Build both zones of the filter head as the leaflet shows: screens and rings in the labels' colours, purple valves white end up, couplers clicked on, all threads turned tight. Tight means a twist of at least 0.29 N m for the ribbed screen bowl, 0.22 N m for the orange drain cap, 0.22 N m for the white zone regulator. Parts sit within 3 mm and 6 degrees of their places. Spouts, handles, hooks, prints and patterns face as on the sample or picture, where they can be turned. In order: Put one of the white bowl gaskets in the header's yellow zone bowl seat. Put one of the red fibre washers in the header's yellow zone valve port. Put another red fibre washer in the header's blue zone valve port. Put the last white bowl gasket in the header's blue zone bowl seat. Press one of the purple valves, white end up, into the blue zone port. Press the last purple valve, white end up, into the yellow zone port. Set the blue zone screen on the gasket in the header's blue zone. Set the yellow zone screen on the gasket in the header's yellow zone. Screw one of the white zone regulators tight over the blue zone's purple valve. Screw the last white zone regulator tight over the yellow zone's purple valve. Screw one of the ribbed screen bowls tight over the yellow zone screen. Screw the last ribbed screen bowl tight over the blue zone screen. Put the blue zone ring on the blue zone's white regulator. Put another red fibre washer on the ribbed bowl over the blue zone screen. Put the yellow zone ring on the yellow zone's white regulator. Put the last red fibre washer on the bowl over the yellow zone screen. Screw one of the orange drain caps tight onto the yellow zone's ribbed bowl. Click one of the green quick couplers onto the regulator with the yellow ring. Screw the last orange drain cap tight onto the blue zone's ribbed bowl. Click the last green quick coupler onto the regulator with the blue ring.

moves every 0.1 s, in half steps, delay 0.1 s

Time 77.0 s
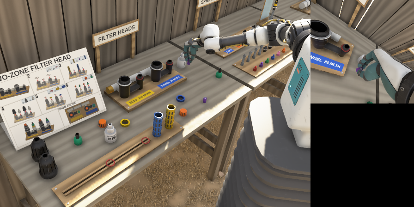C540 R559721604500600500444500583007t515533624i524554626m506557625r491540558l479540553e638648540

R405456495r499501499l500501499
R421478495
R443502494
R472508496r500501499
R491500498
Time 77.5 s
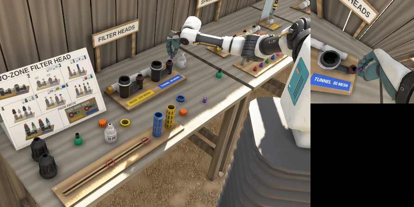C540 R537715603501600499444501583007t515533624i524554626m506557625r490542557l478542551e614661531

hold
R503494497
hold
R502500498
R502506500
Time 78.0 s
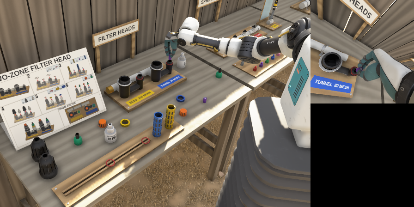C540 R536715603500600500444500583007t515533624i524554626m506557625r490542556l478542551e612661530

R502512500
R502516498
R503518495
R503518495
R503518497502500500500
